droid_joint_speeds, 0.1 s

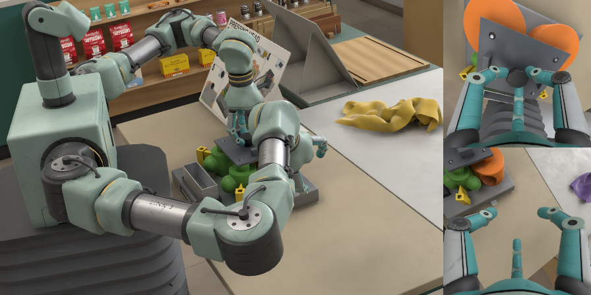R joints 88 45 -77 119 -117 74 -80, 500 -67 210, 32 55 -77, 74 -65 -16, 77, tips 0 -46 147, 41 24 147, -40 23 147. L joints 99 48 -91 119 -119 112 9, 428 214 156, 0 0 -100, 90 -44 0, 33, tips 0 24 146, 19 -14 146, -24 -10 146. Torso joints 339. Base. Camera 231 -1275 950, 8 88 -48, 98 -15 -12

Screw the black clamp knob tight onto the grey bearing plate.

[0.00, 0.00, 0.00, -0.01, 0.01, 0.00, -0.01, 0.46, 0.000, 0.000, 0.000, 0.000, 0.000, 0.000, 0.000, 0.000, 0.000, 0.00, -0.01, 0.00, -0.01, 0.00, 0.00, 0.00, 0.86, 0.000, 0.134, 0.059, 0.125, -0.154, 0.092, -0.207, -0.043, 0.100, 0.000, 0.000, 0.000, 0.00]
